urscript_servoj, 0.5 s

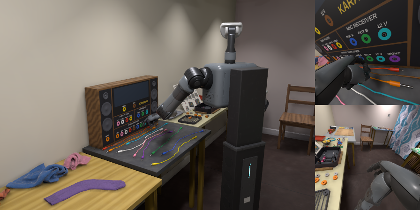R joints 9 34 -22 121 -3 -109 124, 529 -304 222, 44 12 -89, 3 -99 -12, 71, tips 17 -13 122, 29 105 124, 6 44 75, -13 40 67. L joints 29 29 -47 76 0 -85 123, 629 267 41, 23 -1 -97, -27 -96 -6, 0, tips 35 -78 94, 30 -110 120, 6 -40 64, -13 -37 59. Torso joints 772. Base. Camera -1138 981 702, 89 -39 -25, -40 -92 -1
servoj([0.1657, 0.5917, -0.3899, 2.1197, -0.0543, -1.9081, 2.1575]) # right
rq_move(67) # right
set_thumb([0.017, -0.013, 0.122]) # right
set_index([0.029, 0.105, 0.124]) # right
set_middle([0.006, 0.044, 0.075]) # right
set_ring([-0.013, 0.040, 0.067]) # right
servoj([0.5000, 0.5107, -0.8275, 1.3177, 0.0009, -1.4851, 2.1516]) # left
rq_move(255) # left
set_thumb([0.035, -0.078, 0.094]) # left
set_index([0.030, -0.110, 0.120]) # left
set_middle([0.006, -0.040, 0.064]) # left
set_ring([-0.013, -0.037, 0.059]) # left
set_torso([0.772])
set_base([0.000, 0.000, 0.0000])

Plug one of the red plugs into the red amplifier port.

servoj([0.1664, 0.5915, -0.3898, 2.1185, -0.0539, -1.9079, 2.1572]) # right
set_index([0.029, 0.105, 0.123]) # right
set_middle([0.006, 0.043, 0.075]) # right
set_ring([-0.013, 0.040, 0.068]) # right
servoj([0.5117, 0.4999, -0.8311, 1.2770, 0.0016, -1.4583, 2.1551]) # left
set_thumb([0.035, -0.078, 0.095]) # left
set_index([0.029, -0.110, 0.121]) # left
set_ring([-0.013, -0.037, 0.060]) # left
set_base([0.000, 0.000, -0.0005])
